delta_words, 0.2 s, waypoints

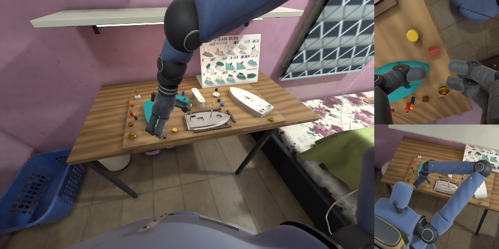R -111 394 336, -27 96 -1, -28 -9 -96, 32, tips 0 -28 159, 15 27 160, -15 26 160. Base. Head 3 48. Camera 479, 0 74 67, 100 0 0

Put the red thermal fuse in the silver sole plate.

R down 11 cw 1 tipright 8t500500500i500500500m500499500 B500501500 E500500
